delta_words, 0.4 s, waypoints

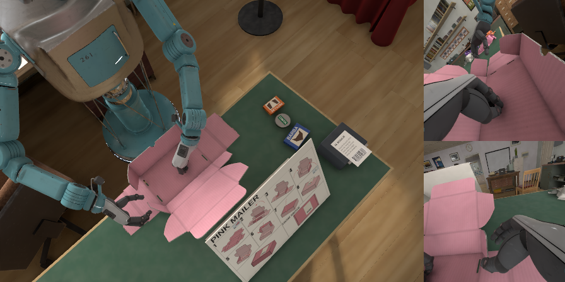R -325 1078 206, 65 64 41, 45 11 -89, 43, tips 15 18 124, 21 76 125, 4 76 125. L -203 1133 362, -2 100 -6, 42 7 91, 0, tips 13 -41 122, 23 -49 125, 4 -49 125. Base. Camera 1949, -8 92 37, 100 9 0

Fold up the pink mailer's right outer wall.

R left 70 down 20 away 40 tipnear 3 cw 10 tipright 7 close 14t500507500i500493500m500491500 L right 2 down 10 away 3 tipaway 1t500500500i500499500m500500501 B500501500
